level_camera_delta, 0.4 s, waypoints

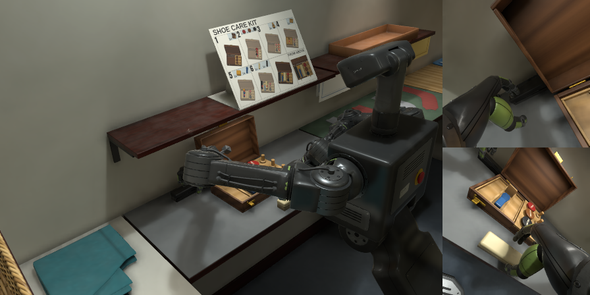R 217 853 1215, 5 100 5, -65 0 76, 54, tips 15 13 124, 24 81 126, 7 81 125, -10 41 66, -21 39 60. L -164 845 1245, -11 99 9, 74 14 -66, 50, tips 15 -14 124, 24 -79 125, 7 -80 125, -10 -40 66, -21 -39 60. Base. Camera 913, -3 48 88, 100 6 0

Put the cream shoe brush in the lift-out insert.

R498502497501500501501t500500500i500500500m500500500r500500500l500500500 L481507548499517498501t500501500i500500500m500500500r500500500l500500500 B500500500
